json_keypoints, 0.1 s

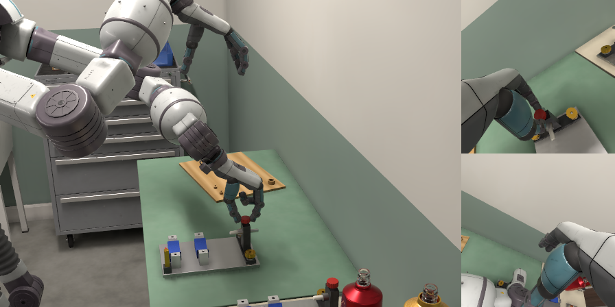R 701 -123 522, 0 0 -100, 100 0 0, 119, tips 21 -14 152, 30 130 154, 6 130 155. L 778 -166 118, 1 0 -100, -99 -15 -1, 8, tips 21 -38 152, 24 -78 155, 9 -55 88. Camera 699 -1644 892, 3 93 -37, 100 -3 -2
{"right": {"points": [701.0, -122.8, 642.5, 631.1, -122.5, 522.7, 770.1, -122.7, 522.3], "thumb": [21.3, -13.6, 151.9], "index": [29.9, 129.6, 153.6], "middle": [5.7, 130.3, 154.5]}, "left": {"points": [777.3, -165.9, 237.8, 764.2, -167.8, 117.7, 792.0, -163.7, 117.9], "thumb": [21.1, -38.0, 152.4], "index": [24.0, -78.2, 154.7], "middle": [8.9, -54.9, 87.6]}}

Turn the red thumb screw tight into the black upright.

{"right": {"points": [700.8, -122.9, 642.4, 631.0, -122.6, 522.6, 770.0, -122.8, 522.2]}, "left": {"points": [776.9, -165.8, 237.6, 767.8, -167.1, 117.6, 787.6, -164.2, 117.7], "thumb": [18.0, -50.5, 149.4], "index": [28.0, -64.2, 150.7], "middle": [8.9, -54.9, 87.3]}}
